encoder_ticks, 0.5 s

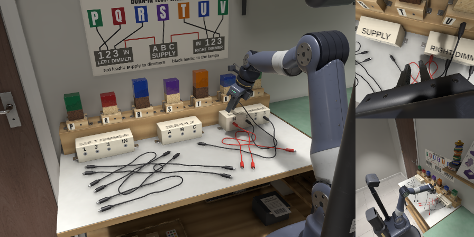R joints 5 30 72 17 58 -42, 617 5 141, 36 21 -91, 51 -86 1, 24. Torso joints 377. Base. Camera -345 546 621, 86 -28 -43, -33 -94 -5
2105,2387,2870,2236,2711,1570,24,377,0,0,2048

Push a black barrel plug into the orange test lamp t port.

1992,2417,2890,2270,2684,1476,24,377,0,0,2048
